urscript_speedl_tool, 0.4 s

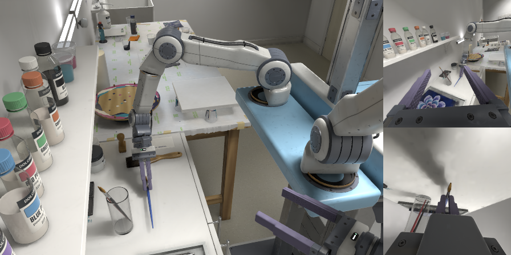R -156 803 766, 13 72 -69, 97 4 23, 7. L 148 440 373, -73 7 68, 68 12 72, 80. Camera 1703, 0 58 81, 100 0 0

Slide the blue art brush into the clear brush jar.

speedl(in_tool([-0.182, -0.031, -0.156, 0.24, 0.10, -1.46]), a=5) # right
rq_move(255) # right
speedl(in_tool([0.000, 0.000, 0.000, 0.00, 0.00, 0.00]), a=5) # left
rq_move(0) # left
